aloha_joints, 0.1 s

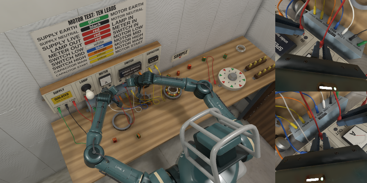R joints 95 6 -89 59 77 -51 68, 674 71 199, 57 41 -71, 0 86 50, 12. L joints 103 39 -103 76 99 -43 47, 675 163 196, 58 -40 -71, -1 87 -50, 12. Torso joints 367. Base. Camera -56 379 1288, 49 -27 -83, -48 -87 -1
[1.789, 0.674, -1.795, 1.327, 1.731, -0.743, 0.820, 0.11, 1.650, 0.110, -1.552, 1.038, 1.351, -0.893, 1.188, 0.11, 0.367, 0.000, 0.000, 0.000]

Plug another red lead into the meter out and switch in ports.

[1.777, 0.662, -1.795, 1.319, 1.722, -0.727, 0.827, 0.00, 1.639, 0.096, -1.554, 1.015, 1.345, -0.881, 1.179, 0.00, 0.367, 0.000, 0.000, 0.000]
